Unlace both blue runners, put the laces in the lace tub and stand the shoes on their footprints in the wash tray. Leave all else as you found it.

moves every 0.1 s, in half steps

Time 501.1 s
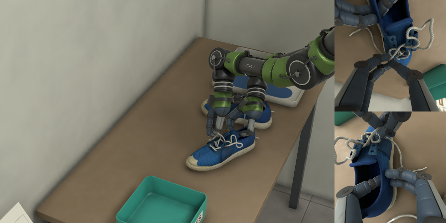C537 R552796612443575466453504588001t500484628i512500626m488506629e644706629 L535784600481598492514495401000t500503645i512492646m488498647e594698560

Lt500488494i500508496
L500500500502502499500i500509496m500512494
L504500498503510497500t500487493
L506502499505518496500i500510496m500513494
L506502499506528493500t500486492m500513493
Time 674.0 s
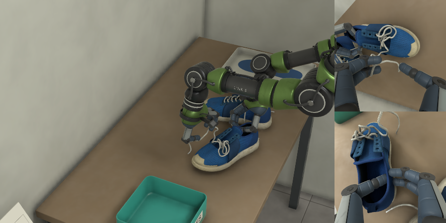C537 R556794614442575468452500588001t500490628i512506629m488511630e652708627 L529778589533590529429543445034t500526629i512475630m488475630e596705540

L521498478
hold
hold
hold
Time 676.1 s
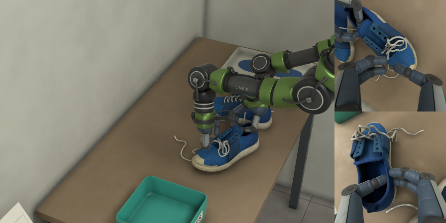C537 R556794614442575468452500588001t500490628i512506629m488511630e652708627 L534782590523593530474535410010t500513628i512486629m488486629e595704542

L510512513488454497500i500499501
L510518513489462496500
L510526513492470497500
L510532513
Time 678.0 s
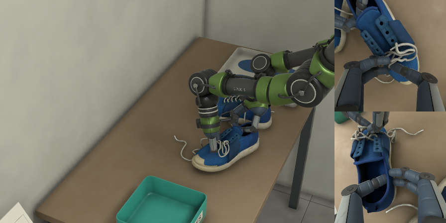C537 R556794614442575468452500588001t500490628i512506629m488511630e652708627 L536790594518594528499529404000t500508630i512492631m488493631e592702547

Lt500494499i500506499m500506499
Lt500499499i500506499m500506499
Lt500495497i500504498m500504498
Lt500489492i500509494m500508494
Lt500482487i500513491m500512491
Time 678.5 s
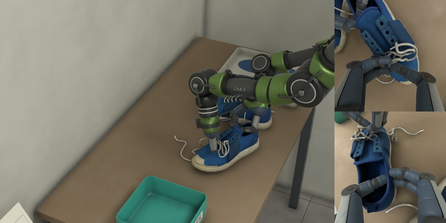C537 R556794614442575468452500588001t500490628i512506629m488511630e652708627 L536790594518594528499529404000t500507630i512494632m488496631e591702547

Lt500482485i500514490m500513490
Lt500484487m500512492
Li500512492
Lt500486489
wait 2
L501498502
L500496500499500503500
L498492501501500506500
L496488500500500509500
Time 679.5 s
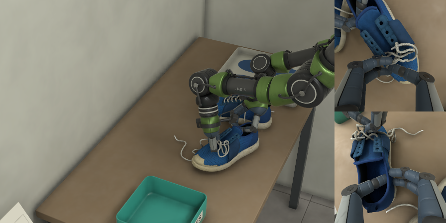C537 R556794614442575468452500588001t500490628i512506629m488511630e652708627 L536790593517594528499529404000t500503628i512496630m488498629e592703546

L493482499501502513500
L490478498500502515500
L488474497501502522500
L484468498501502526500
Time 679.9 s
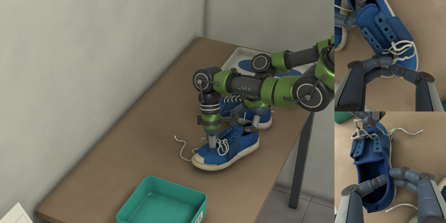C537 R556794614442575468452500588001t500491628i512506629m488511630e652708627 L534787593509595529496529404000t500503628i512496630m488498629e596704544

L480460496502506528500
L474452496502510528500
L468444492503514527500
L464438492503516527500
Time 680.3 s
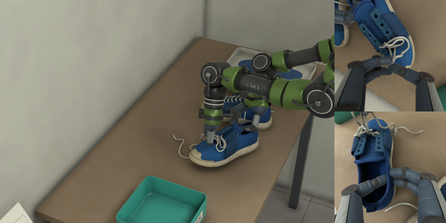C537 R556793615441574468453500588001t500491628i512507629m488511630e652708627 L531781592496595530487529405000t500504628i512496631m488498629e602707540

L458432490504516529500
L457430488504516529500i500513490
Rt500516490i500488495 L462438489504514524500m500512493
L473454493503510516500
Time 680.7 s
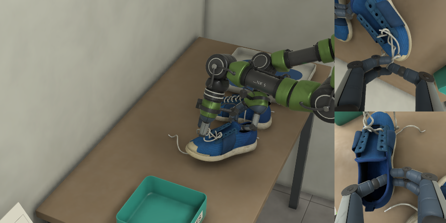C537 R556793615441574468452500588001t500491627i512508629m488510630e652708628 L525772591485593533475528407000t500503628i512495633m488498629e606708537

hold
hold
L498494501
hold
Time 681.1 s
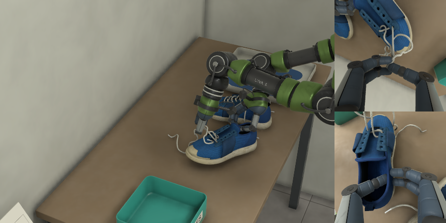C537 R555793614441574468452499588001t500491628i512508629m488510630e652708627 L523769591482593534472528408000t500503628i512495632m488498629e607709536

hold
hold
hold
hold
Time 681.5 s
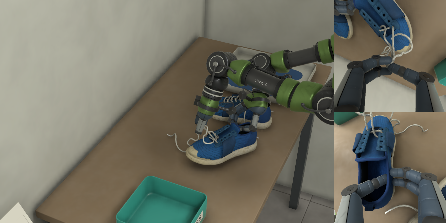C537 R555793614441574468452499588001t500491628i512508629m488510630e652708627 L523769590482592534472528408000t500503628i512495632m488498629e607709536

hold
hold
hold
hold
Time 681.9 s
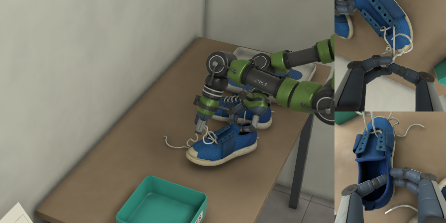C537 R555793614441574468452499588001t500491628i512508629m488510630e652708627 L523769590482593534472528408000t500503628i512495632m488498629e607709536

hold
hold
hold
hold
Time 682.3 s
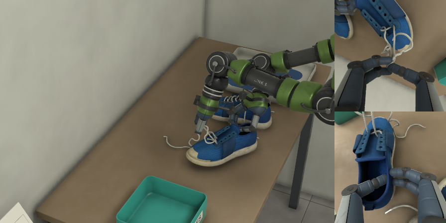C537 R555793614441574468452499588001t500491628i512507630m488510630e652708627 L523769590482593534472528408000t500503628i512495632m488498629e607709536

Lt500486489
hold
hold
L502494499
L500490496
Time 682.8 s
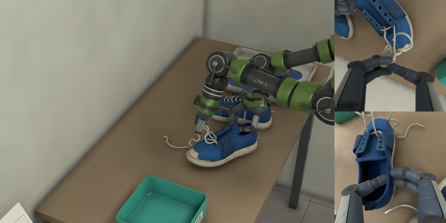C537 R555794614441574468452500588001t500491628i512507630m488510630e652708627 L523769590482593534472528408000t500503628i512496631m488498629e607709536

L499484492
L497480488
L495476485
L494472483
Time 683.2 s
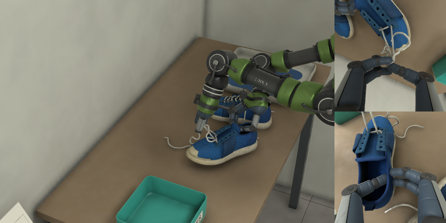C537 R556793615441574468452500588001t500491628i512508629m488510630e652708627 L523767589483593534472528408000t500503628i512495632m488498629e607709535

L492470482
L490470483
Li500515488
Li500514489
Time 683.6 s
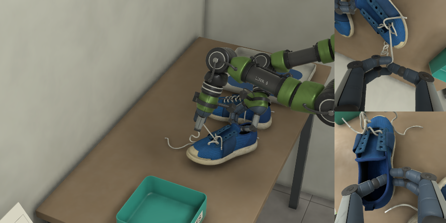C537 R556793614441574468452500588001t500491628i512508629m488510630e652708628 L522763586482593534472528408000t500503628i512495632m488498629e608709534

hold
hold
hold
Lt500486489
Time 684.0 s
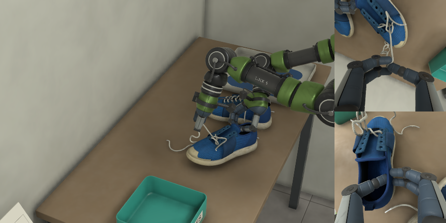C537 R556793614441574468452500588001t500491628i512508629m488510630e652708627 L522763586482593534472528408000t500503628i512495632m488498629e608709534

hold
hold
L500496500
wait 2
L501490497
L499484494
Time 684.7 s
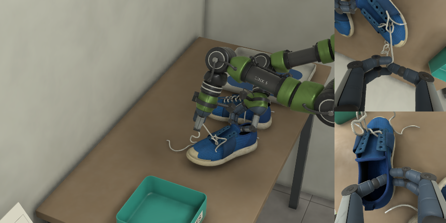C537 R556793614441574468452499588001t500491628i512508629m488510630e652708627 L522763586482593534472528408000t500503628i512495632m488498629e607709534

L498474490
L494468487
L493460484
L493454479
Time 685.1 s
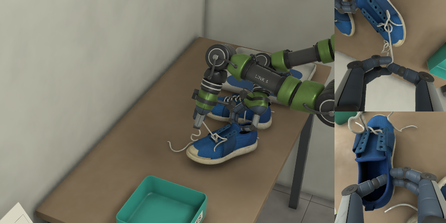C537 R556793615441574468452500588001t500491628i512508629m488510630e652708627 L522759584482593534472528408000t500503628i512495632m488498629e608709534

L490452478
L490452478
L492462482
hold
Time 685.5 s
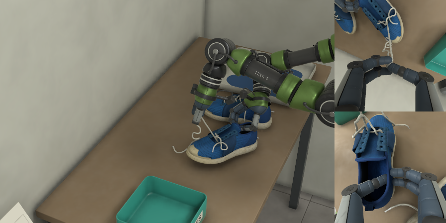C537 R556793615441574468452500588001t500491628i512508629m488510630e652708628 L520753582482592534472528408000t500503628i512495632m488498629e607709533

hold
hold
hold
hold
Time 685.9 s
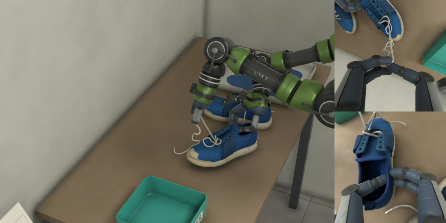C537 R555794614441574468452500588001t500491628i512507630m488510630e651708627 L520752580482592534472528408000t500503628i512495632m488498629e607709533

hold
hold
hold
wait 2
L498486496501502502500
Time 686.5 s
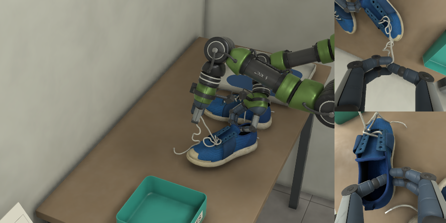C537 R555794614441574468452500588001t500491628i512507630m488510630e651708627 L520752580482593534472528408000t500503628i512495632m488498629e607709533

L493472490499504503500
L486454480499508503500
L482438471498510505500
L476420462498512505500
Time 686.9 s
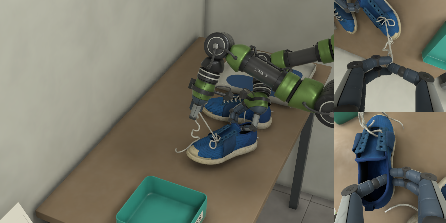C537 R556793615441574468452500588001t500491628i512508629m488510630e652708627 L518745578482592534468527409000t500503628i512495632m488498629e607709533

L471404456497514508500
L466392449497516508500
L464384444497518508500
L462376440495518509500
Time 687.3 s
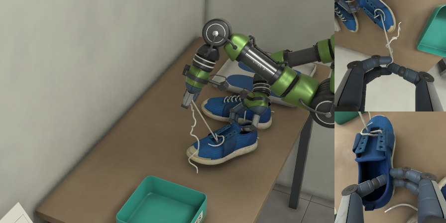C537 R556793615441574468452500587001t500491628i512508629m488510630e652708628 L513730570481592535459525412000t500503628i512495632m488498629e603708533

L462370436495520509500
L463374427494526511500
L462382416495530513500
L463388407494534516500
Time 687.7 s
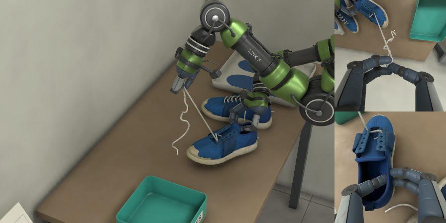C537 R556793615441574467451500587001t500491628i512508629m488510630e652708627 L507711559481592535446520419000t500503628i512493634m488498629e596706532

L460390402492534517500
L458386396493536519500t500486489i500519485m500513493
L459390395492536517500i500513490
L462400401492536517500t500489492
